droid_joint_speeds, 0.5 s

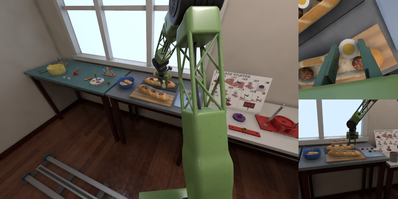R joints -4 31 106 -28 33 70, 861 -4 107, 25 -24 -94, -69 -73 0, 39. Torso joints 546. Base. Camera 26 188 620, 78 -6 -62, -7 -100 0

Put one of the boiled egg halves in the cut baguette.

[-0.26, 0.10, -0.21, 0.02, 0.18, 0.19, 0.64, 0.000, 0.000, 0.000, 0.000]
